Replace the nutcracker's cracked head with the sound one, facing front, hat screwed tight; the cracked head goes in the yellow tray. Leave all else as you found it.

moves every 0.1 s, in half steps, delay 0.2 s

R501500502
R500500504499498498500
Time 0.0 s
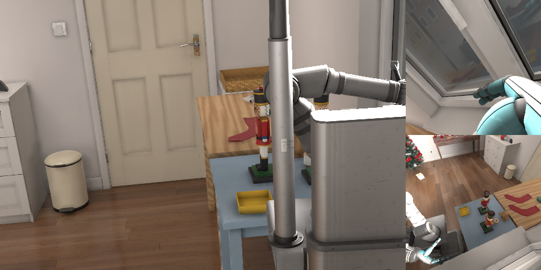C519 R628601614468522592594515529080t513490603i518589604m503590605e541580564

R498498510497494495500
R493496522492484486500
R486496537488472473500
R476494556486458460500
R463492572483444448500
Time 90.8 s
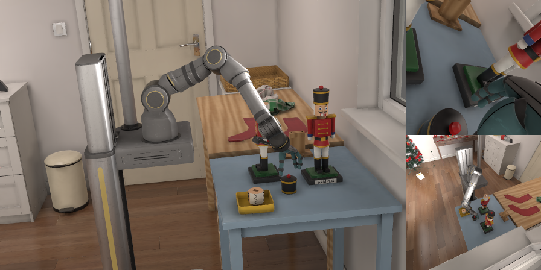C519 R561684680500600500576500565075t513495605i518583605m503583605e504586705

hold
R500498500
hold
hold
R499498498
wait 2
R497522499
R496546500
R497562499
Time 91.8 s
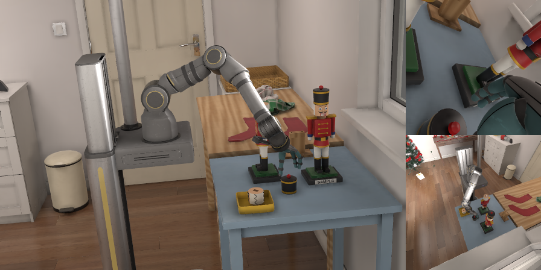C519 R561684680500600500576500565075t513495605i518583605m503583605e504586705

R498558501
R500538500
R500518500
hold
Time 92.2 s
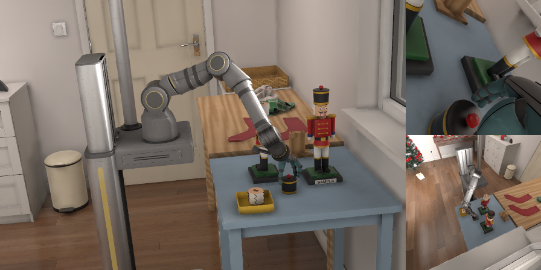C519 R560694680500600500576500565075t513495605i518583605m503583605e507591703

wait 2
Rt500504500i500495500m500495500
hold
Rm500495500
Rt500503500i500496500m500495500
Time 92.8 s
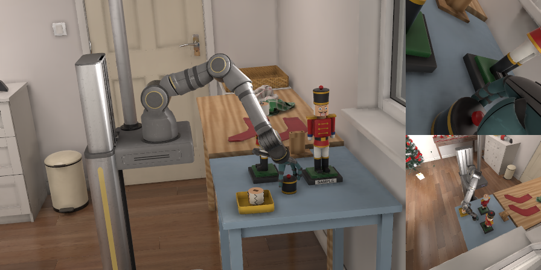C519 R560695680500600500576500565071t513497605i518580606m503581605e507593702

Rt500503500i500496500m500495500
Rt500503500i500496500m500495500
Rt500503500i500496500m500495500
Rt500503500i500496500m500495500
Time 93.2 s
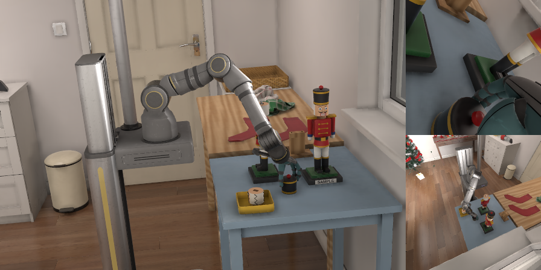C519 R560695680500600500576500565060t513502605i518575605m504574605e507593702

Ri500496500m500495500
Rt500503500i500496500m500495500
Ri500496500m500495500
Rt500498500i500495500m500501500
Rt500506500m500498500
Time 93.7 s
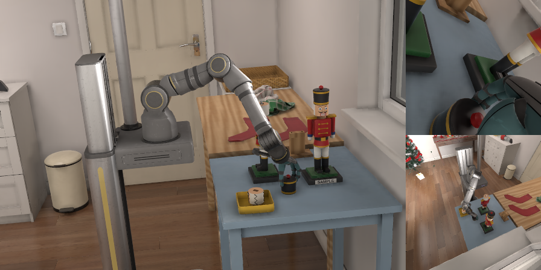C519 R560695680500600500576500565053t513504605i518570605m504569605e507593702

Rt500516499i500492499m500496499
Rt501525497i500488498m500492498
Rt501523498
R500486500t501523497i499485498m500490498
R500466500500498500500
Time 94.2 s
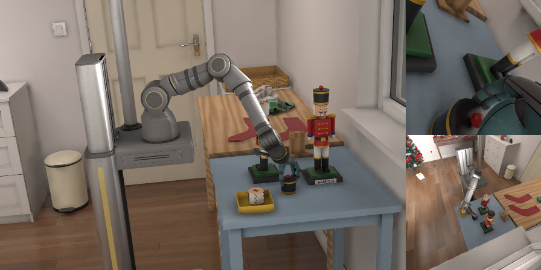C519 R560695680500600500576500565050t513506605i518568605m503568605e507593702

R498438505500488500500
R494416519500472500500
R489396531500458500500e476448524
R485384540500446500500e472446528
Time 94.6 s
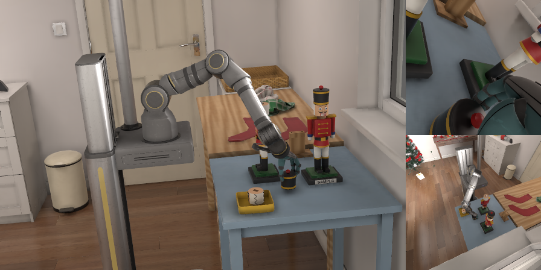C519 R560687681500600500572500569049t513506605i518568605m503567605e505587704

R484376538500440500500e469448523
R485370531500438500500e469452514
R484366522501438502500e472460508
R484366517501436502500
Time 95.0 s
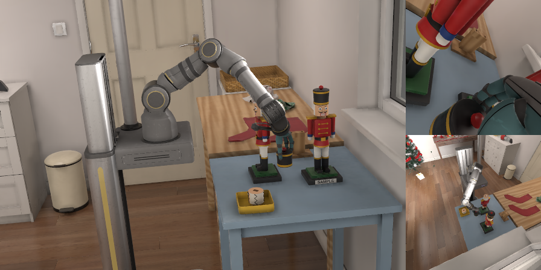C519 R558669687501600500549500587049t513506605i518568605m503567605e501580707

R483366518501436502500
R481366519501434502500
R477368526501434502500
R474374536500432500500
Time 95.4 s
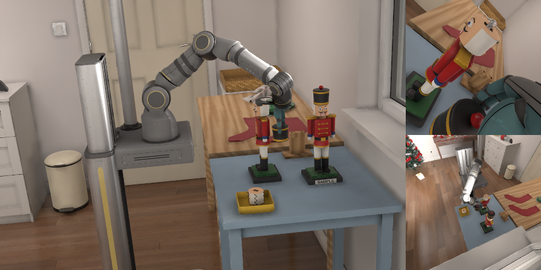C519 R555645690501600500513500599049t513506605i518568605m503567605e496573708

R470384554500432500500
R464396573500432500500e478478530
R462418586501434502500
R461442593501440502500
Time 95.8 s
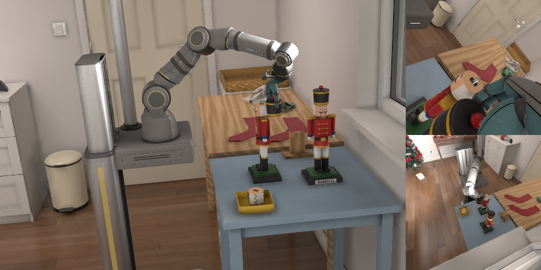C519 R550624697501600500473500596049t513506605i518568605m503567605e492569709

R467470586501448502500
R472492571501458502500
R482506546500470500500
R492506523
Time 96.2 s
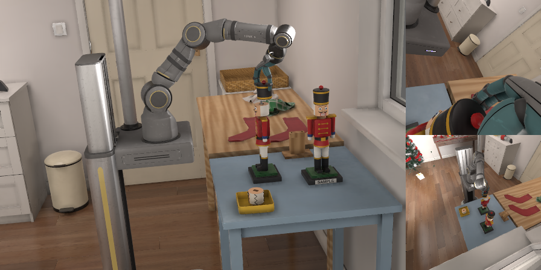C519 R543614714500600500438500579049t513506605i518568605m503567605e487565716

hold
R500500500501500502500
hold
hold
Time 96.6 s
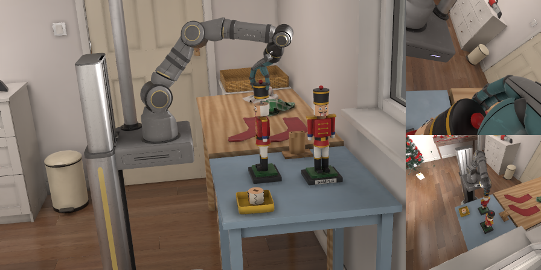C519 R542615717501600500433501574049t513506605i518568605m503567605e486564717

R500502500
R501504502501500502500
R500508504
R501512502
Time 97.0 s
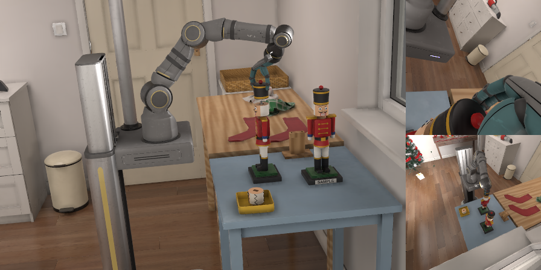C519 R542616717500600500433500574049t513506605i518568605m503567605e486564717

R500512500
R499512498
R500510500
R500510500
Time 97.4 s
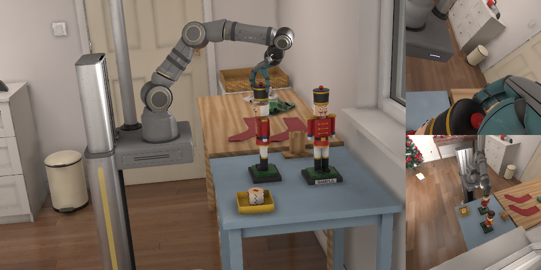C519 R542618718499600500433499574049t513506605i518568605m503567605e487565718

R502510499
R501510497
R499508498
R499504498
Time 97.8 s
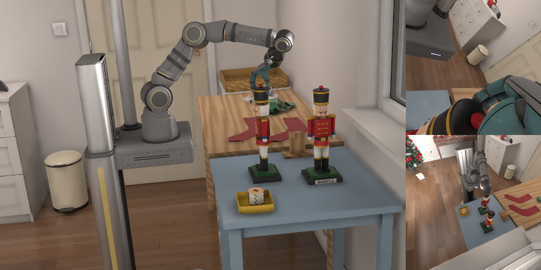C519 R542620718499600500433499574049t513506605i518568605m503567605e487565718

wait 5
R501502497
hold
hold
R502502499500546500500
R502502499500590500500e452466496
R502500499500626500500
